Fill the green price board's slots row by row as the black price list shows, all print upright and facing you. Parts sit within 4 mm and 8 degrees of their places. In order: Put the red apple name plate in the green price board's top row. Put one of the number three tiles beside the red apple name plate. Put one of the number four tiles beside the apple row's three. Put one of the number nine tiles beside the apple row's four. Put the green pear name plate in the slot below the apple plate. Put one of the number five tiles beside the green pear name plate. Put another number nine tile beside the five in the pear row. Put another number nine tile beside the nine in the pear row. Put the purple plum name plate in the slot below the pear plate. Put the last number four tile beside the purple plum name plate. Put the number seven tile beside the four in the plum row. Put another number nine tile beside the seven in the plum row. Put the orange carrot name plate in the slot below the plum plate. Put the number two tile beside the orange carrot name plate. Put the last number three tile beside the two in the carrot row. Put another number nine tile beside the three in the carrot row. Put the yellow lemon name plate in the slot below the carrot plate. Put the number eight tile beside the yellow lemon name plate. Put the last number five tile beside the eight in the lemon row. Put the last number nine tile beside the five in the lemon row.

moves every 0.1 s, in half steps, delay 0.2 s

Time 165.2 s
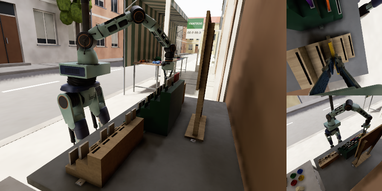C516 R551566567501600500408501540006e487449528

R469438469
R448456444e458440454
R433472425e450440446
R427478419e444440448
R425482419
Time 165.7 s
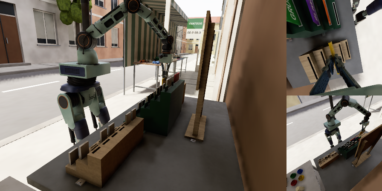C516 R543553558502600500408502540006e480437522

R423492419
R427514421
R435544427
R445566436
R448578442
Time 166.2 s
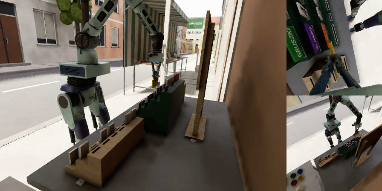C516 R523553536502600500408502540006e464423509

R452576448
R462566458
R473554471
R485540483
R492528492
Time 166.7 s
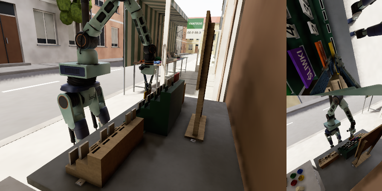C516 R510574521501600501408501540006e468428503

R498518496
R500510498
hold
hold
hold
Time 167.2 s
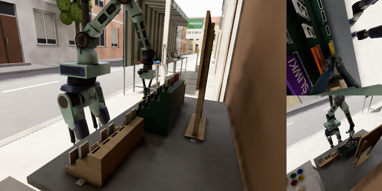C516 R509578520501600500408501540006e471430504

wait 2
R498508500500498498500
R498516500500498496500
R498520500
R498522502
R500522500
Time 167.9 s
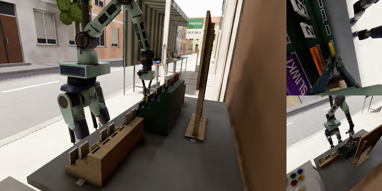C516 R509581520503600500408502539006e472431505

R500520500
R500514500
R500510500
hold
hold
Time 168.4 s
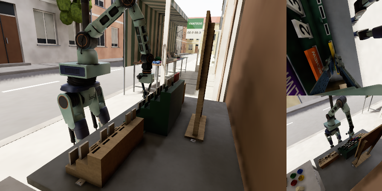C516 R509586520503600500408502539006e476434507

hold
R500500500500500500518
hold
hold
hold
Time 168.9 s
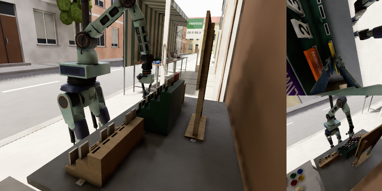C516 R509586520503600500408502539012e476435507

hold
hold
R500490500
R500468500
R496444492
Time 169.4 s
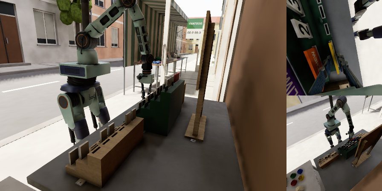C516 R509586520503600500408502539024e476435507

R491422478
R484420453
R473436427
R466452409
R464464400
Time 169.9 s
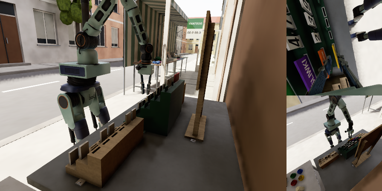C516 R506567511503600500408503539024e459422498

R464476398
R462488394
R462496392
R462500394
R462500394498500502500
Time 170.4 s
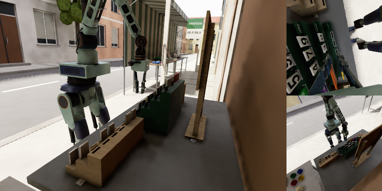C516 R497561485503600500408503539024e446418487

R462500394
R464502394
R462502394
R462502392
R464504396
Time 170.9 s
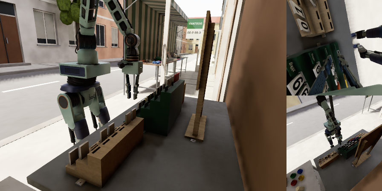C516 R486561456502600500408502539024e435421474

R462504392
R462504392
R462504394
R462504394e466536457
R462502392e468540457
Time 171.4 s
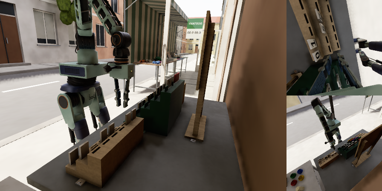C516 R476562427502600500408502539024e426428462

R464504394e474542461
R464504394e480546461
R464504394e482550463
R462502392e485554463
R462504392e489558464
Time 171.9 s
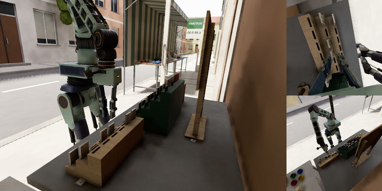C516 R466563397502600500408501539024e417439450

R464510396e498566462
R466518399e501576464
R473532417e507578468
R480548441e511570476
R491550470e511550484
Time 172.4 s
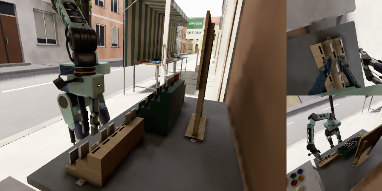C516 R456567367502600500408501539024e416462438

R498538488e504528492
R500522496e502512496
Re500502500
R502502500498500502500
hold
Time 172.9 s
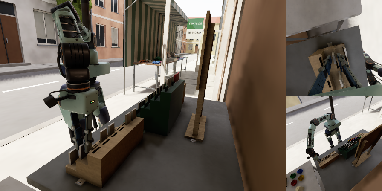C516 R454576363501600499408502539024e417471435

hold
hold
R500500500500500500476
hold
hold
hold
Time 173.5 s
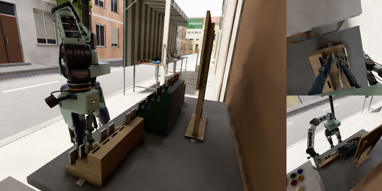C516 R454576363501600499408501539024e418470436

hold
hold
R500488500
R500468500
R502442506
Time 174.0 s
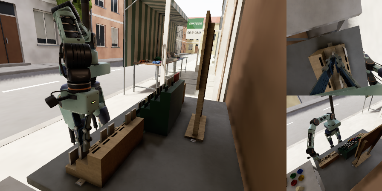C516 R454576363501600499408501539006e418470436

R505422516
R512416541
R523428569
R530450589502500500500e488416542
R534474601e492430540
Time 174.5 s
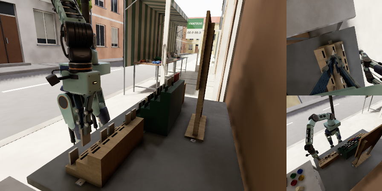C516 R456558369501600498408502539006e415451443

R536490608
R536498610
R536500608
R536502606
R536506608
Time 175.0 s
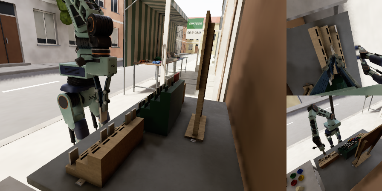C516 R466553397501600498408502539006e416434455

R536510606
R536516604
R536520606
R534520603
R536520606504502500500
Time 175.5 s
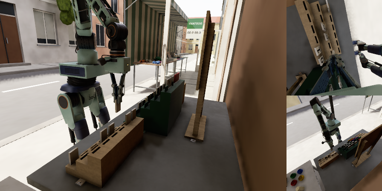C516 R475555424501600498408502539006e422426463

R536518604
R536520604502500498500
R536520606
R534518603
R534520601
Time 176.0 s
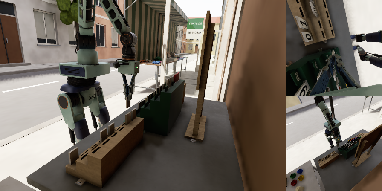C516 R485561456502600500408502540006e435421474

R536522606
R536526602
R532534593
R525542577
R518544555
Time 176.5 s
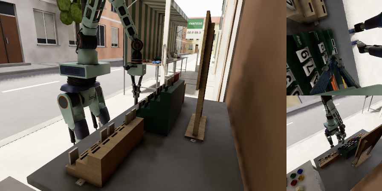C516 R494567481502600500408502540006e447421483

R511540532
R506530512
R502518502
R500506500
hold
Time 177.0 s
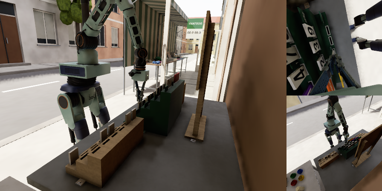C516 R498578494502600500408502540006e462428489

hold
hold
hold
R500508502500500502500
R502514502498502502500
R502520500498502502500
